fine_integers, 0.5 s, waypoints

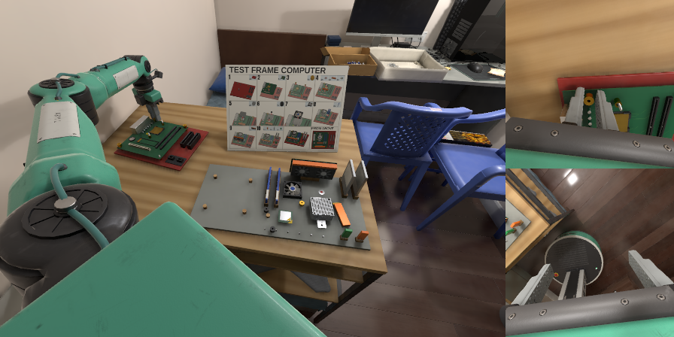R 441 -235 284, 0 0 -100, 0 -100 0, 110. L 457 873 45, 0 0 -100, 14 -99 0, 17. Base. Head 40 47. Camera 115 53 577, 52 44 -73, 64 -77 0
44132,-23505,28369,31411,-1,-34,11000,45692,87342,4491,31325,2192,-11,1720,0,0,0,6970,8218

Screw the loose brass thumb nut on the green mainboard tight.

44142,-23511,28362,31419,2,-21,11000,45636,86889,4416,30228,-8553,-90,944,2,6,1,6968,8218
